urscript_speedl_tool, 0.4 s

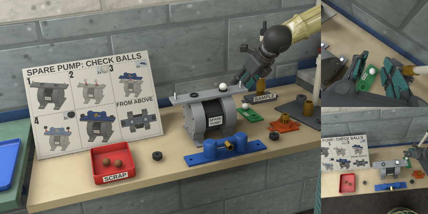R 262 489 1121, -34 81 47, 82 1 57, 44. Camera 1406, -3 45 89, 100 8 0

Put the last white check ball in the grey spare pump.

speedl(in_tool([-0.059, 0.022, 0.056, -0.03, 0.00, 0.00]), a=5)
rq_move(156)
